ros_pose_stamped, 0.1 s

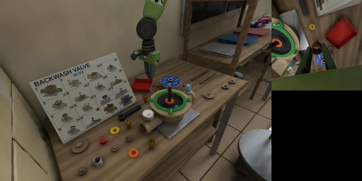R 882 -103 149, -1 0 -100, 62 -79 -1, 30. Base. Camera 911 567 529, 7 -82 -57, -99 -1 -11
pose: {position: {x: 0.8820, y: -0.1034, z: 0.1486}, orientation: {x: -0.945, y: -0.326, z: 0.003, w: 0.003}}
gripper: {position: 0.0297}
base: {forward: 0.0000, left: 0.0000, turn_left: 0.000}

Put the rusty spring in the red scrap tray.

pose: {position: {x: 0.9073, y: -0.1542, z: 0.1206}, orientation: {x: -0.946, y: -0.325, z: 0.001, w: 0.000}}
gripper: {position: 0.0220}
base: {forward: 0.0000, left: 0.0001, turn_left: 0.000}
